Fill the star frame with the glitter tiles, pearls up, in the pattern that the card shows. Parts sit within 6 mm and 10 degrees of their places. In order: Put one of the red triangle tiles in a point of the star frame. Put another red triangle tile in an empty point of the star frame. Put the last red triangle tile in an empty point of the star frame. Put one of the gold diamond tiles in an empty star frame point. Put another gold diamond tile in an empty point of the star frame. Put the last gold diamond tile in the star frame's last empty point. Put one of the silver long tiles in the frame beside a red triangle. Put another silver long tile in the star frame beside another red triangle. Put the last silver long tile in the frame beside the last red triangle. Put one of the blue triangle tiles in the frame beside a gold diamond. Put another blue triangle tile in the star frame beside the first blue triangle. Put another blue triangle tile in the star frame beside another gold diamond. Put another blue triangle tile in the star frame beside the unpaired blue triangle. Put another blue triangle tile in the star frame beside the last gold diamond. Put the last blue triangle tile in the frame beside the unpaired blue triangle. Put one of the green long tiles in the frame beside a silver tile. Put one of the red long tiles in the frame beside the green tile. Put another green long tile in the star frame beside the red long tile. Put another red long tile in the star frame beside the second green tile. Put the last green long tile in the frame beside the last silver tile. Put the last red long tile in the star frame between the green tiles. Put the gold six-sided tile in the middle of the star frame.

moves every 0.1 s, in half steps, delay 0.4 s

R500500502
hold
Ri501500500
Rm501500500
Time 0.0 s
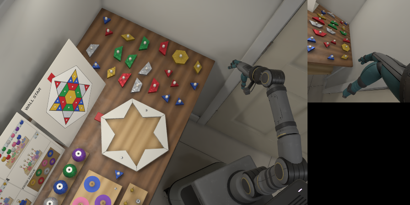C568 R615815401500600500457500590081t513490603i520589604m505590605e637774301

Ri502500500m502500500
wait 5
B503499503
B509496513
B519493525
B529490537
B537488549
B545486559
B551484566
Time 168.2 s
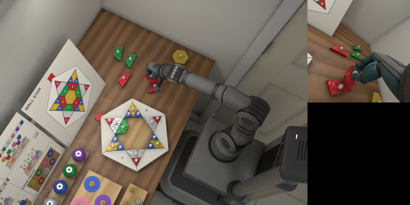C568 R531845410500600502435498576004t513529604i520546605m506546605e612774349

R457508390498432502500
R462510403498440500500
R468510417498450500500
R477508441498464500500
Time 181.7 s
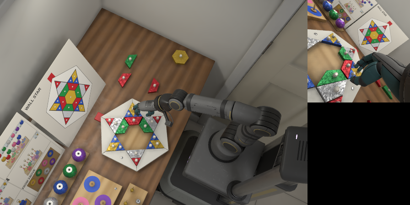C568 R522847372495600498402496520024t512521604i520558605m506558605e619774343

R450526611502506498500
R458528594502506498500
R472524565
R483520540
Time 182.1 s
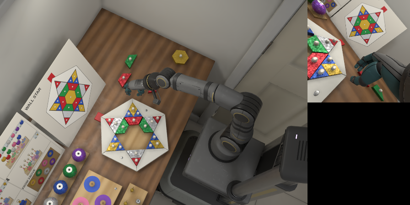C568 R514847392498600499403498523024t512521604i520558605m506558605e604776355

R492510519
hold
hold
R500500500
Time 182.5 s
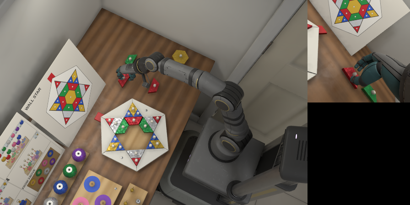C568 R504853413501600499404501527024t512521604i520558605m506558605e592783367

hold
R500502500t500503500i500497500m500497500
R498510500502500500500t500505500i500495500m500495500
R496520500i500495500m500495500
R496524500t500504500i500495500m500494500
R498520500t500504500i500495500m500494500
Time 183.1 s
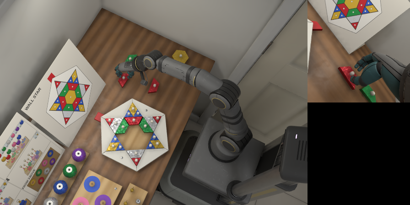C568 R503854415500600499404500527024t512521604i520558605m506558605e591784368

Rt500504500i500495500m500494500
Rt500504500i500495500m500494500
R500500500i500494500m500494500
Rt500502499i499499499m500498499
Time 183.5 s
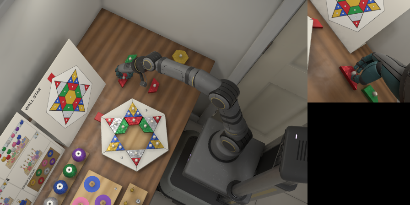C568 R503857415500600500404500527014t512526604i520552605m506552606e590784369

Rt501506498i499498499m499498498
Rt501511496i499497498m499496497
Rt501512496i499495498
Rm500495498
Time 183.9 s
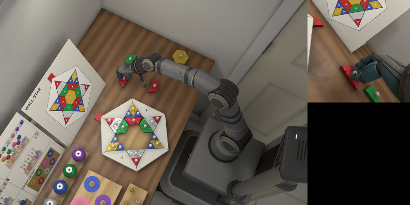C568 R503859415500600500404500527006t512528605i521547606m506547606e590785369

Rt501510497
hold
hold
R500490500
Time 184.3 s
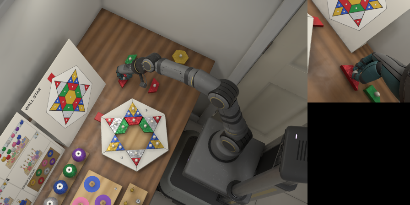C568 R503859415500600500404500527004t513530604i520547605m505546605e590785369

R500480500
R500466500
R500458500
R503454492
R508454481
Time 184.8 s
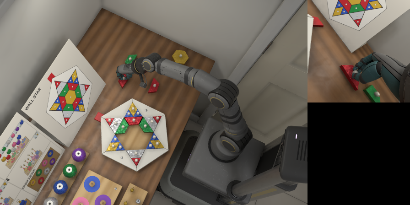C568 R503858415500600500404500527004t513530604i520547605m505546606e590785369

R515462458
R525474433500498500500
R534484403500496500500
R540488386500496500500
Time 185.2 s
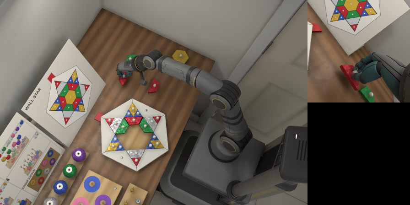C568 R503851414500600500404500527004t513530604i520547605m505546606e591783367

R544492374500496500500
R544496370498496500500
R547498369498496500500
R546502371498496500500
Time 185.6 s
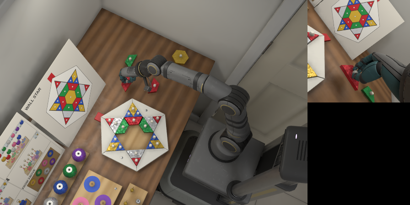C568 R507846403499600501404499526004t513530604i520547605m505546606e598778360

R546504373500494498500
R544508376
R538508388500496500500
R532510407
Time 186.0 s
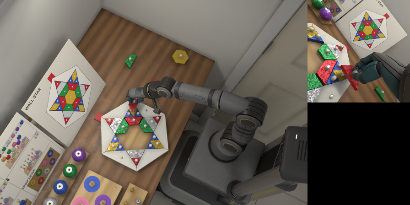C568 R515845380498600501403498524004t513530604i520547605m505546606e611774348

R522510434498498500500
R513508459
R506504483498498498500
hold
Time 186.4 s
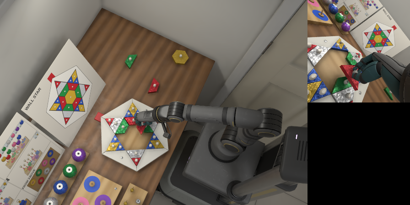C568 R524846357498600501402498521004t513530604i520547605m505546606e624775340

hold
hold
hold
R500508500503500504500
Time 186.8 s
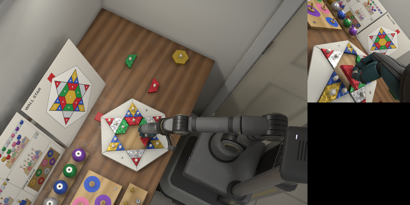C568 R527847347498600501402498520004t513530604i520547605m505546606e628776337

R500518500505500509500
R502526498505500509500
R500528500
R500526502
R500524502
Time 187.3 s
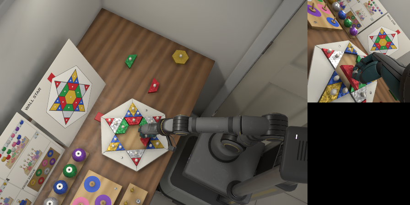C568 R527848347497600502402497520004t513530604i520547605m505546606e628776337

R502520502
R502514502
R502510502
R504508500
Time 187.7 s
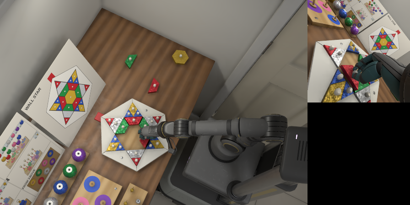C568 R527853347494600503402494520004t513530604i520547605m505546606e627776336

R504506500t500509497i499494498m500495497
hold
R502502502
hold
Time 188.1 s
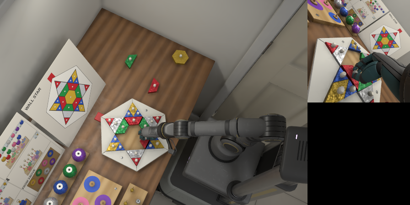C568 R528856347494600503402494520004t513530604i520547605m505546606e626775336

hold
Rt500507498i498496498m499496498
Rt500502499i499498499m500499499
R500500502t500499500i500501500m500501500
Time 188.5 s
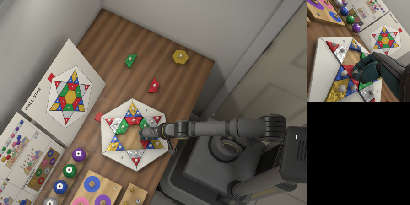C568 R528857347494600503402494520004t513530604i521547605m506546605e626775336

Rt500498500
R500498502t500498500i500502500m500502500
Rt500498500i500502500m500502500
R500494500t500495500i500507500m500508500
R500488502t500493501i500508500m500510500
R500478502m500507500
R500470504i499503500
R497466512
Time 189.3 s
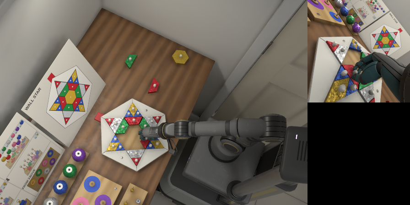C568 R528857347494600503402494520009t512528604i521550605m506549605e626775336

R495466524500498500500
R489472553500494498500
R484480581498492498500
R476486614498490498500
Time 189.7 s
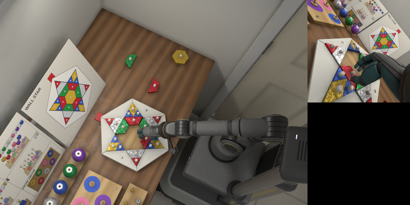C568 R528853347494600503402494520024t512521605i521558605m506557605e628776336

R473490634498490498500
R472494648500488498500
R471498652500488498500
R471498654500486498500
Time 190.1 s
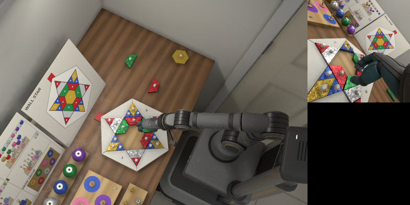C568 R527848355495600503402495517024t512521605i520558605m506558605e628775340

R471500654500486498500
R471504654500486498500
R471510654500488498500
R471516652500488498500e411554588
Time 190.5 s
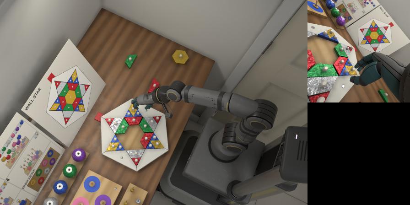C568 R521846380497600501401497510024t512521605i520558605m506558605e616774348

R472522646500488498500
R476526630500488500500
R478528608500490500500
R484524577
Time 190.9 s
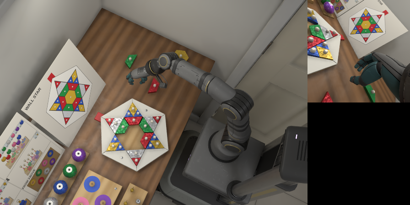C568 R516847408499600500400499501024t512521605i520558605m506558605e596779358

R490520547502498500500
R495510522
R497504508
hold
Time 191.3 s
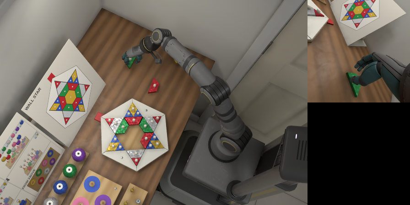C568 R511851433500600499400500494024t512521605i520558605m506558605e583792376

hold
hold
R502510500t500507500i500495500m500495500
R502520498
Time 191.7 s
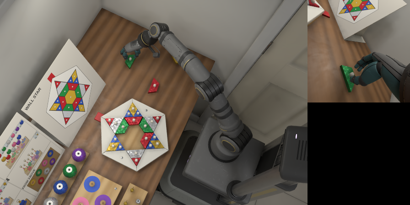C568 R509854439500600500400500492024t512521605i520558605m506558605e581798381

R502524498t500507500i500494500m500495500
R502520500t500506500i500494500m500495500
Rt500506500i500494500m500495500
R500504500t500506500i500494500m500495500
Rt500503499i500498499m500499499
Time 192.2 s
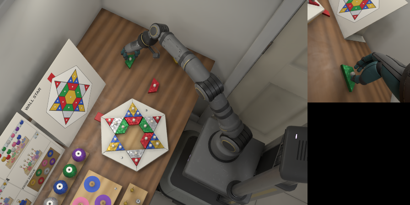C568 R510856439500600500400500493016t512525605i520554606m506554605e581798381

Rt501507497i499497498m499498498
Rt501511496i499496498m499496498
Rt502512495i499495498m499494497
Rt501511496m500494498
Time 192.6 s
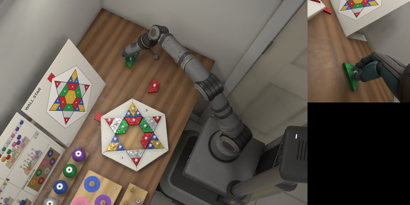C568 R510858439500600500400500493007t512530605i520549606m506550606e581798381

hold
hold
R500490500
R500480500
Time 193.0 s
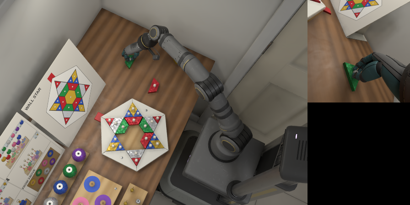C568 R510859439500600500400500493004t513532604i520548605m505550605e581798381

R500466500
R500456500
R501454492498502500500
R503456476498506502500
